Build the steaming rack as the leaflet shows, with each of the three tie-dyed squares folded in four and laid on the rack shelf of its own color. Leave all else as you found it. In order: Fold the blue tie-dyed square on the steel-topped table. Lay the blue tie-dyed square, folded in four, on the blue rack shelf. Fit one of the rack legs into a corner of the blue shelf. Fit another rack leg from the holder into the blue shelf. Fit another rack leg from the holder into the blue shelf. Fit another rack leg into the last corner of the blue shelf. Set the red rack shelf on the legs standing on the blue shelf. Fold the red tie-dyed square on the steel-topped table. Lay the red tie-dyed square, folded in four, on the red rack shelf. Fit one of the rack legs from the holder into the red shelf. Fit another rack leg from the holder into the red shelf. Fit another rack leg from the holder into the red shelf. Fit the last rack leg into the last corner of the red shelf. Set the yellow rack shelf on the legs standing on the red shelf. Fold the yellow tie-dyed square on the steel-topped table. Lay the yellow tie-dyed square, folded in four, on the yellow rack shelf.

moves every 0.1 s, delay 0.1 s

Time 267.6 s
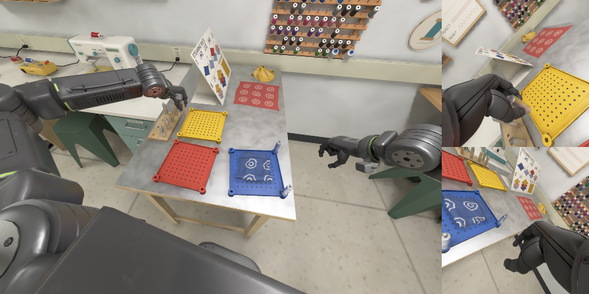C552 R582601318500600500471500596017t512518604i512560605m506536562r492534555l482533550e626544231 L462599380502600508470509405011t513474605i520449605m506451605r492464548l482465543e395547306 E520552

L552499469499516500500
L551500469499516499500e516495515
L550500470499516499500
L548499471500515499500
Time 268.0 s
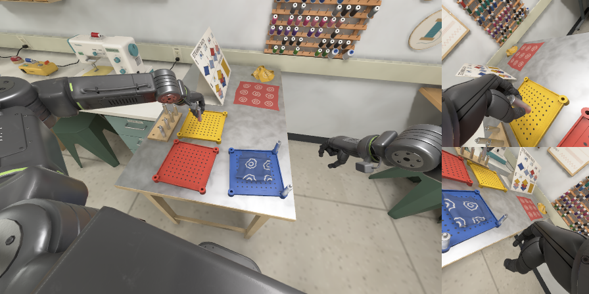C552 R582601318500600500471500596017t512518604i512560605m506536562r492534555l482533550e626544231 L480599370504600508452508413011t513474605i520449605m506451605r492464548l482465543e400546310 E520552

L546500472500515500500
L546506472500513500500
L547514472500511500500e528503520
L546526472500509499500e532508521
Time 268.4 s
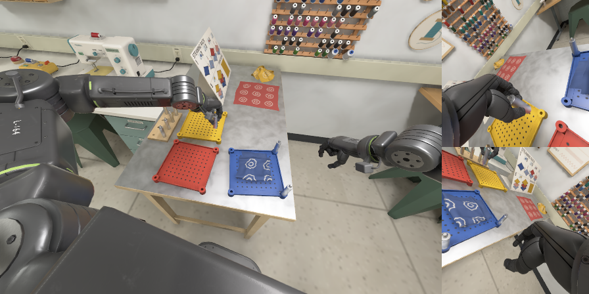C552 R582601318500600500471500596017t512518604i512560605m506536562r492534555l482533550e626544231 L496600360505600507438508422011t513474605i520449605m506451605r492464548l482465543e407545316 E520552

L542535474500509499500
L531540480500508499500
L520539487500506499500
L509532493500504499500
